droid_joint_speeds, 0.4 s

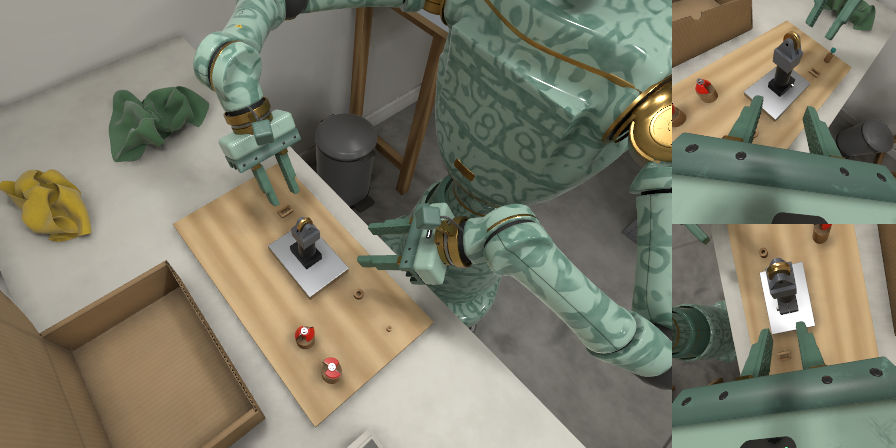R joints 101 29 -80 80 -100 94 -73, 570 -66 146, -4 49 -87, 100 9 1, 30. L joints 56 46 -41 129 -139 75 -9, 503 94 138, 49 -66 -57, -80 -60 0, 50. Torso joints 259. Base. Camera 729 306 697, -31 -42 -85, -83 56 2

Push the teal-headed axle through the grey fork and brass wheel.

[0.19, 0.13, -0.41, 0.17, -0.35, 0.23, -0.03, 0.73, 0.00, 0.00, 0.00, 0.00, 0.00, 0.00, 0.00, 0.54, 0.000, 0.000, 0.000, 0.000]
